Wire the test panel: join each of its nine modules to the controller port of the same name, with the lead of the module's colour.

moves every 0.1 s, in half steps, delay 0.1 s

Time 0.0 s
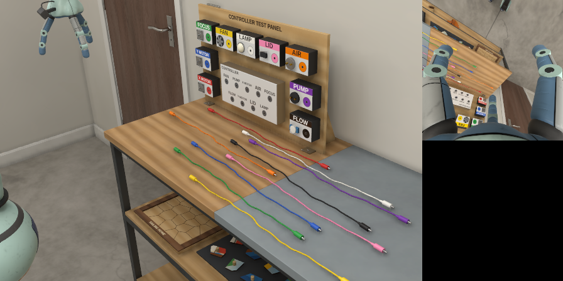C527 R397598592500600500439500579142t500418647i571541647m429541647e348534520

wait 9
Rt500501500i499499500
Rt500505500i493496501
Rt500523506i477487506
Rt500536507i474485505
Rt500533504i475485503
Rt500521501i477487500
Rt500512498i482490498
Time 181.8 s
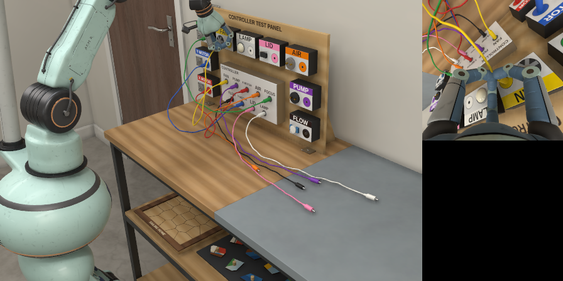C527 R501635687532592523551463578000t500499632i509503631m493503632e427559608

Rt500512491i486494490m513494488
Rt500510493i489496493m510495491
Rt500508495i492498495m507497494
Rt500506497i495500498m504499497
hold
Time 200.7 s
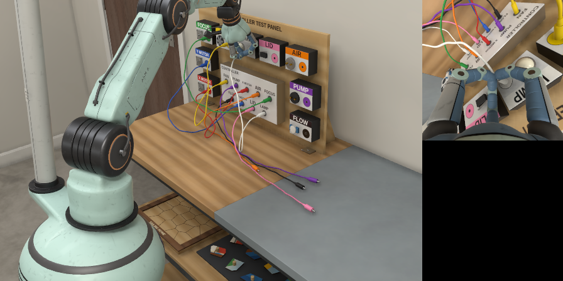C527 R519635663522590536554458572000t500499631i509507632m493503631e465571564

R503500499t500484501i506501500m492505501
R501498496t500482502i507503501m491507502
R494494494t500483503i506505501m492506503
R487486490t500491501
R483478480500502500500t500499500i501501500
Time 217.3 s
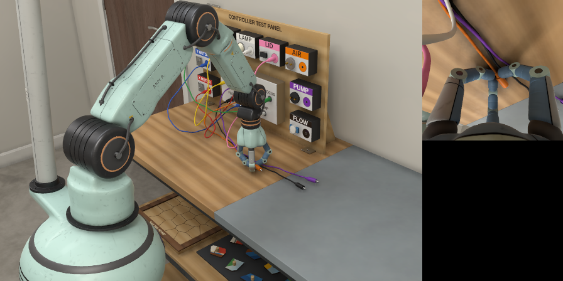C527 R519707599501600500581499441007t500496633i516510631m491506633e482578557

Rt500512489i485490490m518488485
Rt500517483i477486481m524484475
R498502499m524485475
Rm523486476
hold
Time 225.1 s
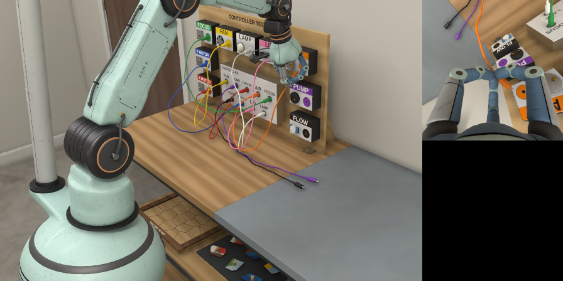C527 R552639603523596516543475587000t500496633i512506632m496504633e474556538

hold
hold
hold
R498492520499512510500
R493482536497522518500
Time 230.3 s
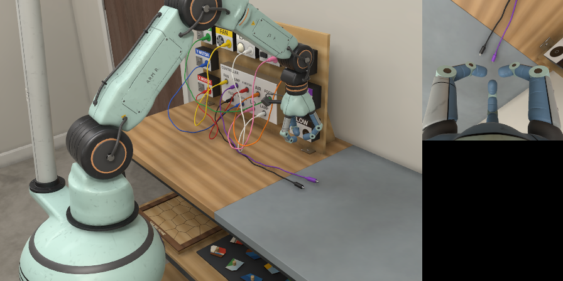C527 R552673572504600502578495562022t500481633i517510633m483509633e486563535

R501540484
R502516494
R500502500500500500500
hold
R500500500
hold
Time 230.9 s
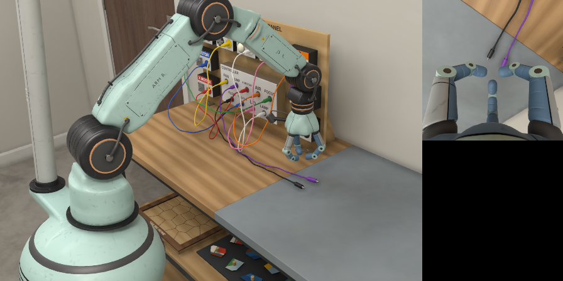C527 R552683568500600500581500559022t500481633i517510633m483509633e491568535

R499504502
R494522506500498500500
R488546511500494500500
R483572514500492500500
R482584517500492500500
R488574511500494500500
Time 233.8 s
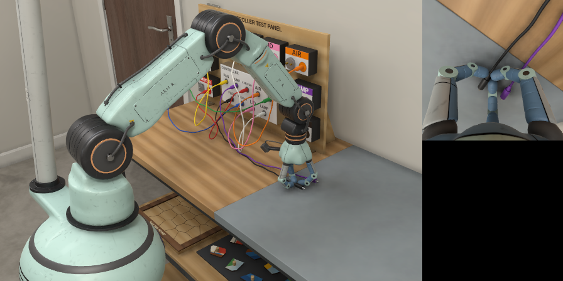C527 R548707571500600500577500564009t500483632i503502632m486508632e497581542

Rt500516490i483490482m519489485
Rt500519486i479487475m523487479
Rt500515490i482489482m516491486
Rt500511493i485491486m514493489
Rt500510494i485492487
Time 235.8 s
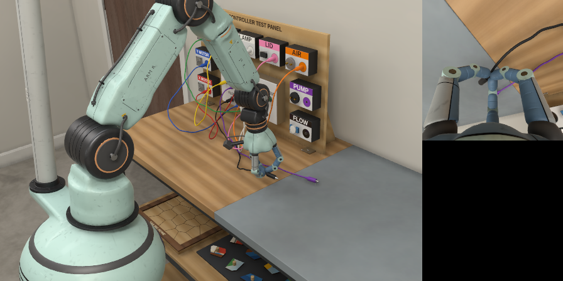C527 R523694570514599503542491590002t500487634i503502634m491505634e478559539

R456494553510446488500i498499498m506496498
R495494563511450493500m507495498
R521494561510456495500t500503498i495498496m504497496
R533496548509464497500t500511493i485492487m513492488
R541496538511468497500t500517487i477488476m521487477
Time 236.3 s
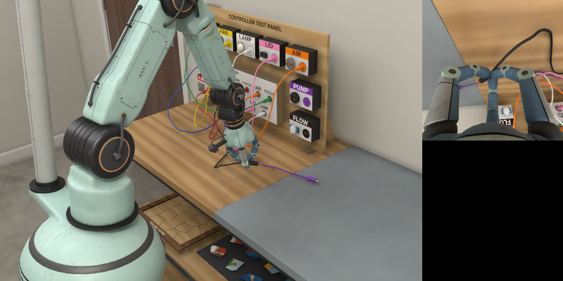C527 R514692584519596519494481598002t500486634i505502635m494504635e472556541

R543494537511470497500t500521483i473486468m525485471
R557494545511464497500i473486469
R576492557514454496500i473487470m524485473
R589494565516452495500
R590496568516454495500
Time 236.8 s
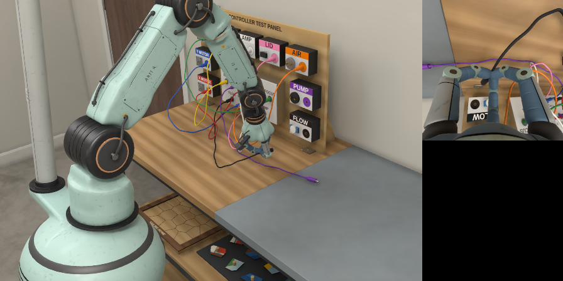C527 R529691597512593534462473588000t500488633i504500634m496504633e481563542

R574500557512466495500i473487472
R550506541505484497500t500518486i476488476m521486478
R528506524t500516488i478490480m518487482
Rt500513490i481491484m515489485
Rt500511492i484493488m513491489
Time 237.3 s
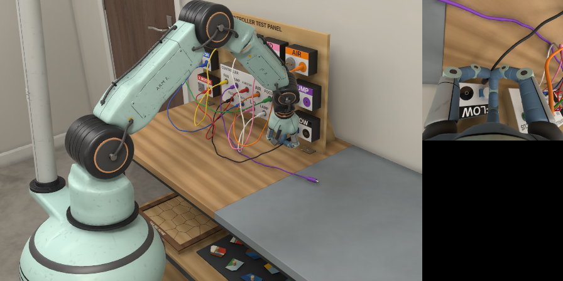C527 R546691610504590543441467574000t500488634i504500634m496504633e491576545

R500500500t500509494i487495491m510493492
Rt500506495i491497494m506495495
Rt500506495i491497494m506495495
hold
R503498497503500499500
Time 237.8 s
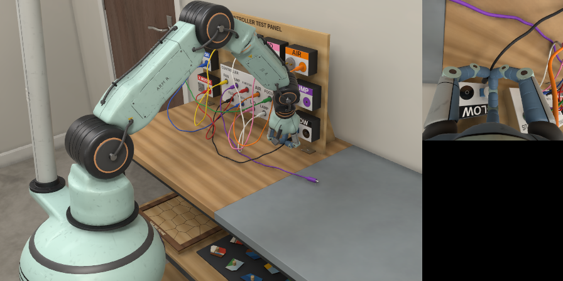C527 R546691610505590543441467574001t500486635i505500634m495504634e491576546

R515492492506504495500
R527488487509508492500
R528488486509510492500
R523490488506508494500
R515492492506506495500
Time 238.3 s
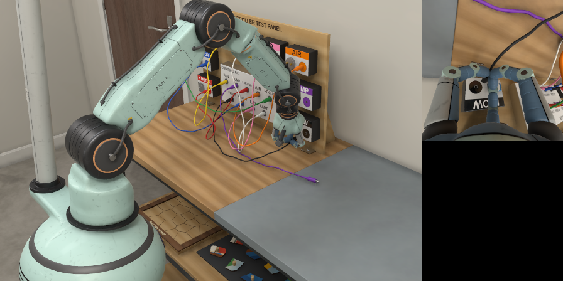C527 R551689608511587548443466575001t500486635i505500634m495504634e491574543

R509496497503504497500
R507500504
R507502511
R507504511
R505504510
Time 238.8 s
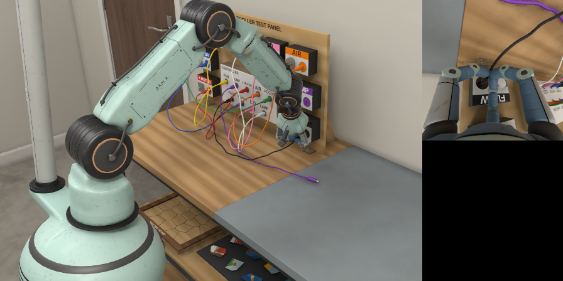C527 R554688608515586549445466576001t500486635i505500634m495504634e492575543

R506502508
R506500506
R506500506
R506500506501498498500
R506500508499492496500
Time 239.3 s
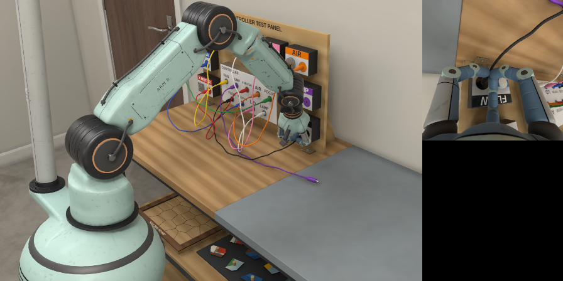C527 R555689610514586549444466576001t500486635i505500634m495504634e493576544

R507500511498486493500
R507500513497482491500
R508498513497482491500t500508495
R511496512497486491500i489496493m508495494
R513496510498490493500t500509494i487495492
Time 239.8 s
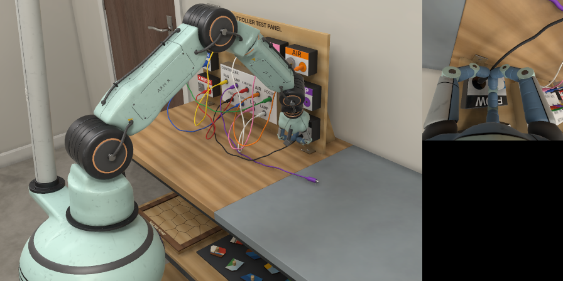C527 R555689611513586549434471569002t500486635i506501635m495504634e493578545

Rt500510493i486495491m509494493
Ri485494490m509494492
Rt500511493m510493492
Rt500511492i484493488m511493491
R512494508t500512492i483493488
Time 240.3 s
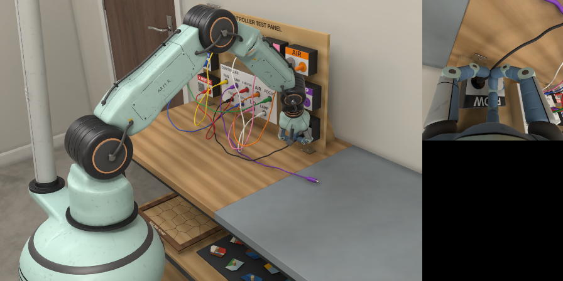C527 R555690612513587548430473567002t500486635i507501635m496504634e493578545

R514490509t500513491i483493487m512492490
R517488507i482492487m512492489
R518488510i481492486m513491488
R519492512t500514490i481492486
Rt500515489i481492485m514491487
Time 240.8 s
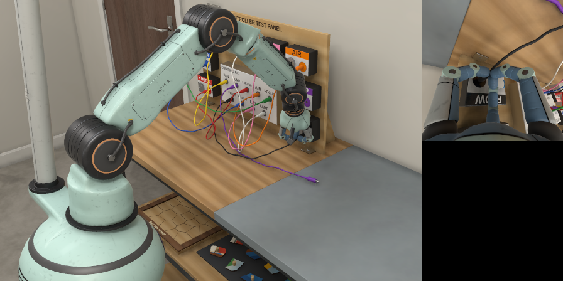C527 R556688612513587548431473567001t500485636i506500635m496503633e493578545

Ri480491484m515490486
Rt500516488i479491483
Rm516490485
Ri478491482m516489484
Rt500516488i479491483m515490485
R508496507t500510491i488496489m507494490
R505496506t500501496i502504496m495502497
Rt500495498i510509499m488506500
R503496503501498498500t500495498i511509500m488506501
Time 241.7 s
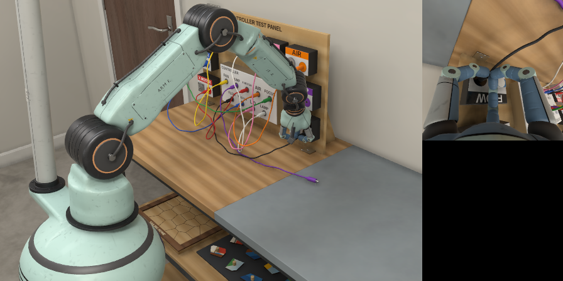C527 R556688612513587548431473567003t500485634i507501632m495504631e493578545

R502494501i512508502m492504502
R499490496t500497500i505503501
R493486487t500498500i501500500
R486480477500502500500t500499500
R479472466497510501500t500501500i499499500
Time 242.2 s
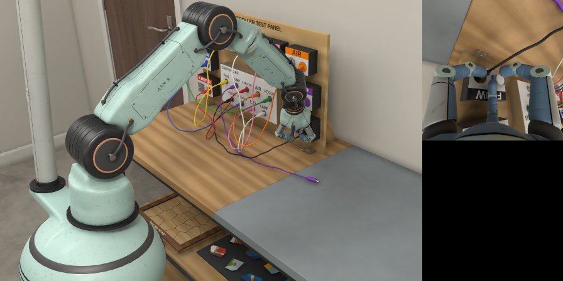C527 R556686611513586549430473566024t500480632i518511633m484509633e492576544

R479468460495522503500
R485474460491538503500
R494486465488550505500
R502494473488554505500
R505498478488554505500
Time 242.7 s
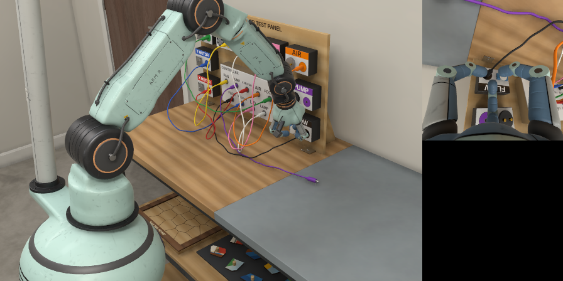C527 R552680600523589539451476584022t500481632i517510633m484509633e485565540

R509500478489558507500
R510498476489562509500
R513498473491568510500
R513498471490572512500
R513500473493572515500
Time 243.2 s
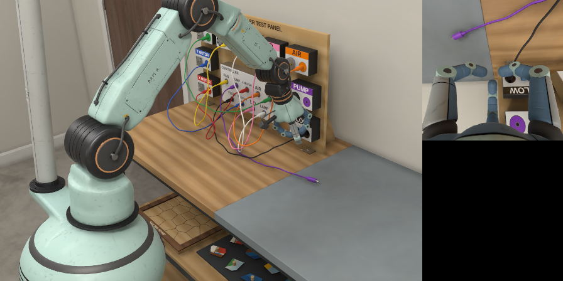C527 R554679593531594514504483599022t500481632i517510633m484509633e482565543

R513500473496570513500
R513500471500570515500
R513498471502572515500
R513500471503572516500
R513500471506570514500
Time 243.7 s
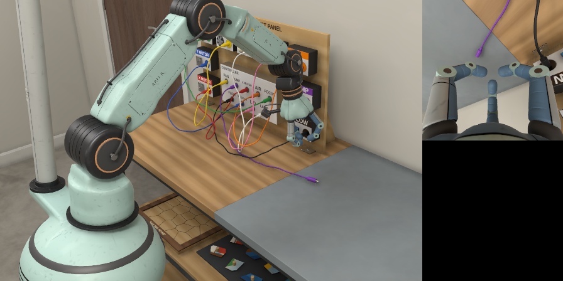C527 R557679585520598494567491574022t500481632i517510633m484509633e487571545

R513500471508570513500
R513498471512568510500
R512500468514568509500
R511502470514568509500
R510510474511556505500
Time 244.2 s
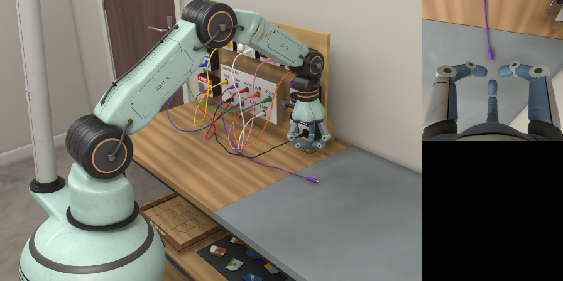C527 R560679577504600495599497516022t500481632i517510633m484509633e493574540

R507520483507536504500
R502520492503518503500
hold
R500502500
hold
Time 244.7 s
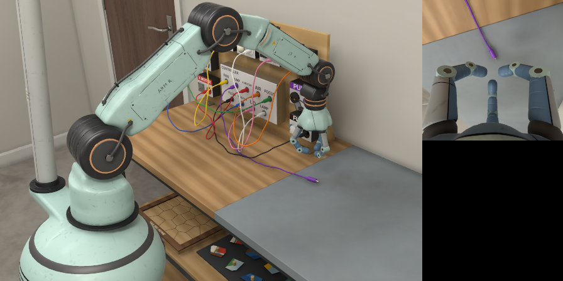C527 R562683573500600500599500485022t500481632i517510633m484509633e496576538

hold
R494522505500504500500
R486546510500506500500
R480570517501508498500
R478582518501510498500
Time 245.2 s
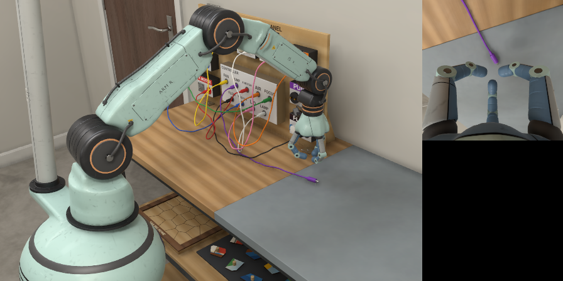C527 R560689574500600500598500482022t500481632i517510633m484509633e497578539

R484578512500508500500
R497560503
R502542501
R500526500
R500514500
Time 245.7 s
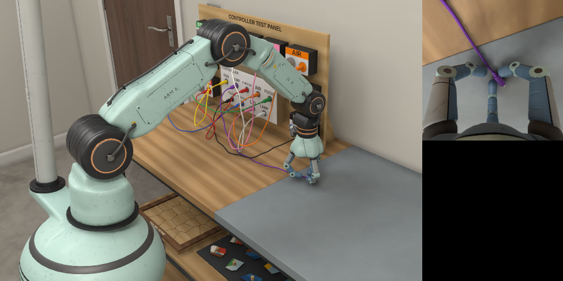C527 R558706576500600500598500478022t500481632i517510633m484509633e500587543

R500506500
R500502500
hold
Ri499500500m499501500
hold
Rt500504500i496498500m504498500
hold
Rt500504500i496498500
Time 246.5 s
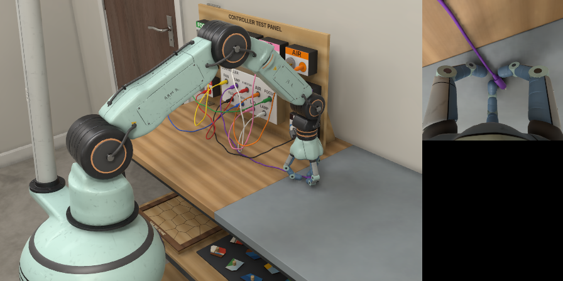C527 R557707576500600500598500478020t500482632i516509632m484509632e500588543

R500502500t500504500i496498500m504498500
Ri501500500m500501500
Rt500504500i501501500
Rt500504500i501501500m499501500
Rt500504500
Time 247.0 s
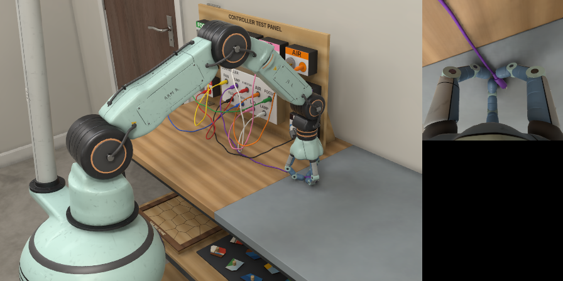C527 R557707576500600500598500478012t500488632i514508632m487507632e500588543

Rt500504501
Rt500504501
Rt500504500
Rt500505500
Rt500505500
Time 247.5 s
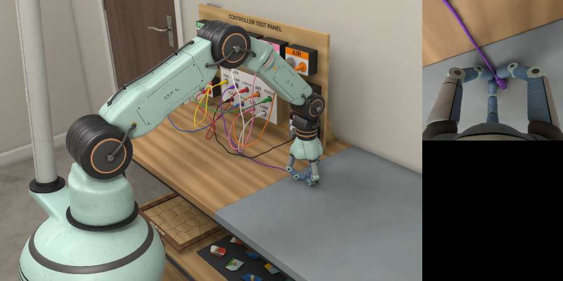C527 R557707576500600500598500478009t500494632i514508632m486508632e500588543

Rt500505500
Rt500506495i490494494m509495494
Rt500512489i481488485m518489486
Rt500517483i475484476m524487478
Rt500513489i481487484m517490486
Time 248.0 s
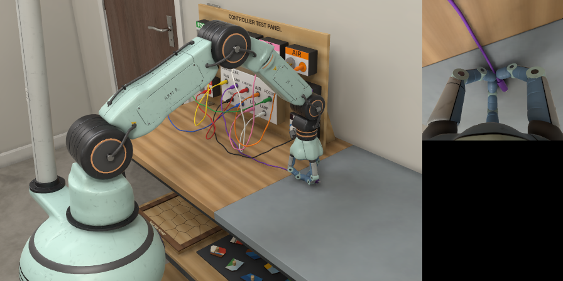C527 R557708576500600500598500478003t500499632i512509632m490506630e500588543

Rt500510492i486491489m514491489
hold
Rm515491489
R500498500t500511492
R500484500m515491488
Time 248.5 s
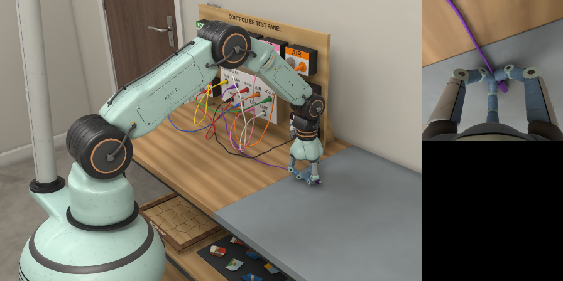C527 R557708576500600500598500478000t500500630i508506630m491505630e500588543

R498466499500498500500i485491488
R494444506502488494500t500512491
R491430516504474487500t500509494i489493492m511493492
R483430526508458482500t500507495i490494493m510494493
R479438533511446478500
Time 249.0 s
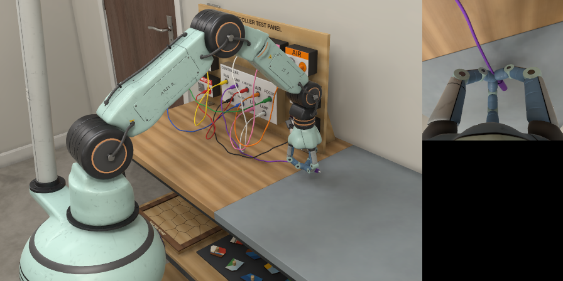C527 R557697578505600502599495488000t500500631i509506631m491505631e496579542

R476442537515440478500t500509493i489493491m512493491
R476444537521438479500t500511491i486492489m514492489
R478446537524436482500t500513489i484490486m516490486
R480448536528436486500t500514488i482489484m518489484
R480448536530436492500t500516486i480488481m520488481
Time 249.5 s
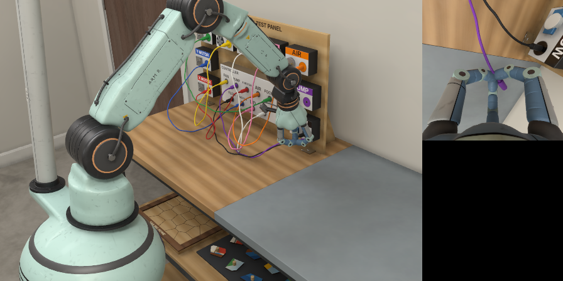C527 R551680588518595525588473539000t500500631i509506631m491505631e485563537

R484448537530436497500t500517484i478487478m522487478
R493454542530442499500
R503466543525452501500i478486479
R513484540514470502500
R520500529506488502500
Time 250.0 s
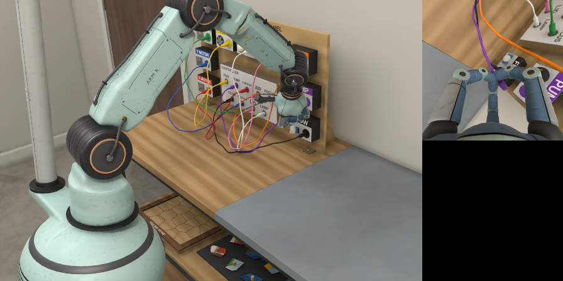C527 R547668600499584554557456569000t500501631i508506631m492506631e486563533

R514504517t500514488i482488484m518489484
Rt500512490i484490487m516490487
hold
hold
R506488508501496498500m516490486
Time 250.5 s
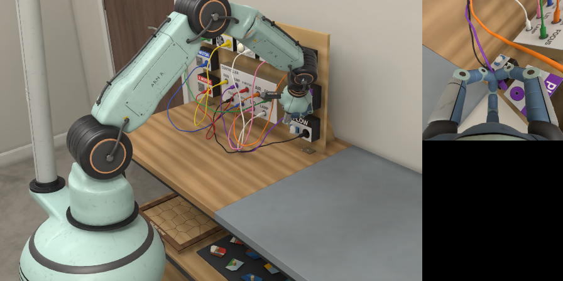C527 R550668604496583556554455571000t500501632i509506631m492505631e489566535

R509476518501492498500
R507478517501494498500i484490486
R505486510500496500500
R506496508500498500500
R510504507
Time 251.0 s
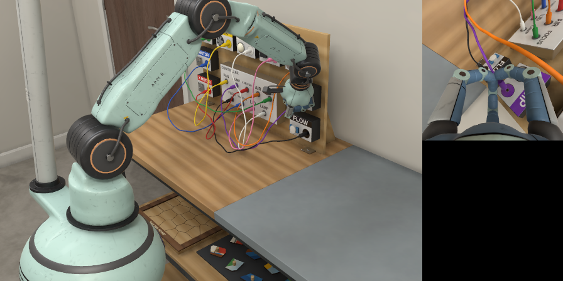C527 R552663607494583556550454573000t500501632i509506631m491505631e490567536

R510504507
R508504507
R506504506
R507504504
R507500504
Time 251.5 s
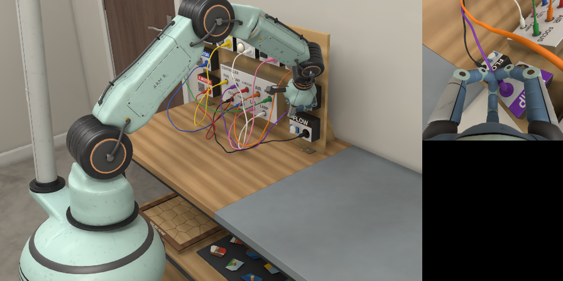C527 R554664609494583556550454574000t500501632i509506631m491505631e491570537

R509498505t500514487i482489483m518489483
R511496504502508501500t500516486i480488481m520488481
R512496502504516501500t500518484i478487478m522487478
R514494502506522502500
R516494503508524502500
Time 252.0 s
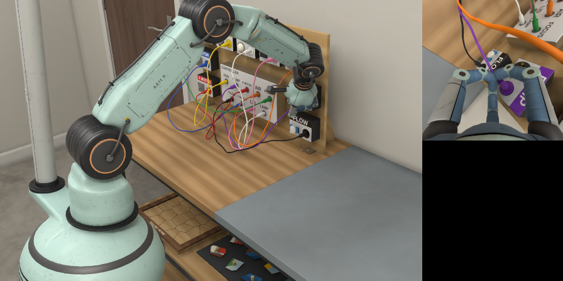C527 R555664609496582557553454571000t500500632i509505631m492505631e491570537

R517496505506520502500
R518498508504514501500
R514500509502508501500m521488477
hold
hold
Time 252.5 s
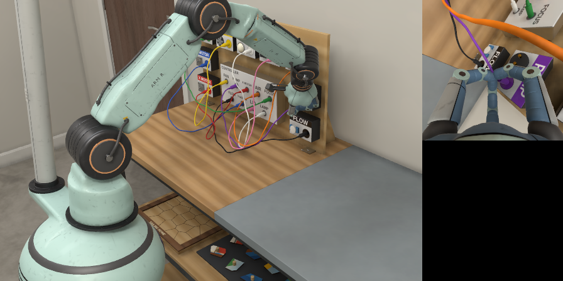C527 R556663610504579561564451559000t500500632i509504631m493504632e490568536

R509502505t500518484i477488479
R506502502t500507491i485493487m513493486
R506500502t500488500i502503498m496503497
Rt500477501i515510502m482511501
R501498496t500473503i517513503m482513502
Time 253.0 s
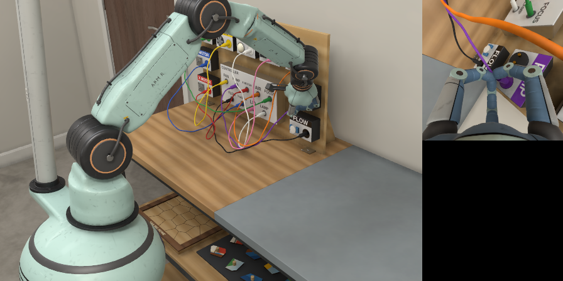C527 R557663610505579561564451559000t500498631i511503630m492502630e490567536

R496494492t500473503i515512503
R492490487t500488501i507505501
R488484479t500498500i501501500
R475472465t500503499
R461462452
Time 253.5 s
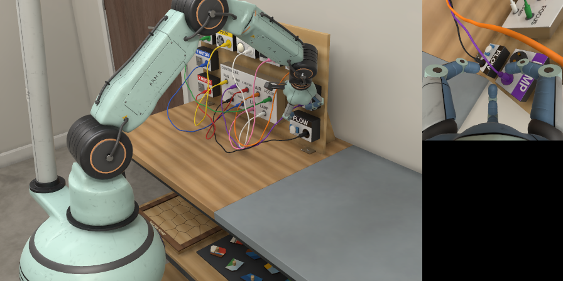C527 R555660606505579561564451559046t500468634i527516633m474515632e488564534

R443456447
R433454448
R422454446
R416454447
R414454448
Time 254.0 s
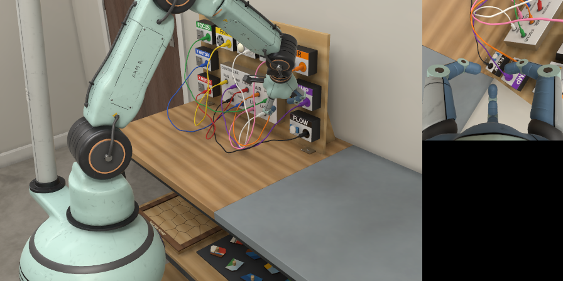C527 R540649593505579561564451559045t500470633i527515633m474515632e473549524

R414454448
R414454448
R416454448
R432464458
R451474470
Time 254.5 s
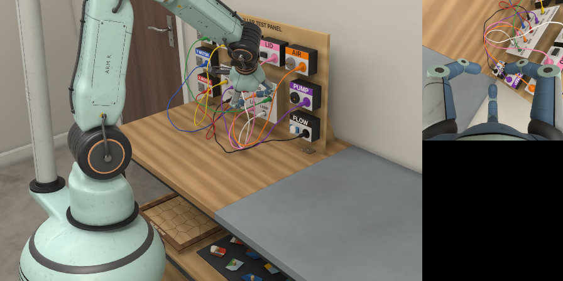C527 R514636578505579561564451558045t500470633i527515633m474515632e449537511

R475486486
hold
hold
hold
hold
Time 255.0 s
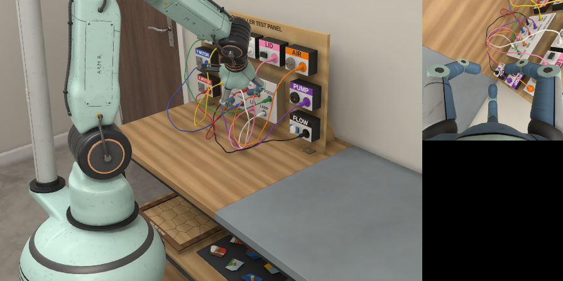C527 R510633575505579561564451559045t500470633i527515633m474515632e441535507

hold
hold
hold
hold
hold
